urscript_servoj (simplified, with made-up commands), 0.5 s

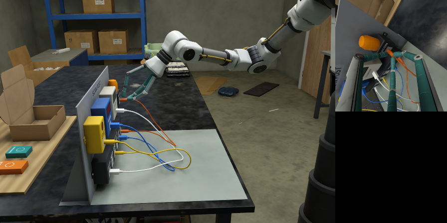R joints 27 38 -33 104 28 -64 -154, 717 -254 180, 68 14 -72, -70 -14 -70, 14, tips 0 -18 199, 13 7 200, 0 8 196. Torso joints 463. Camera 454 831 541, 9 -93 -36, -100 -9 -2
servoj([0.4771, 0.6557, -0.5772, 1.8100, 0.4924, -1.1217, -2.6860])
rq_move(235)
set_thumb([0.000, -0.018, 0.199])
set_index([0.013, 0.007, 0.200])
set_middle([0.000, 0.008, 0.196])
set_torso([0.463])

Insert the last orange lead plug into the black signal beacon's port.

servoj([0.4635, 0.6598, -0.5696, 1.8096, 0.4811, -1.1000, -2.6891])
rq_move(241)
set_thumb([0.000, -0.017, 0.199])
set_index([0.011, 0.007, 0.199])
set_middle([-0.008, 0.010, 0.197])
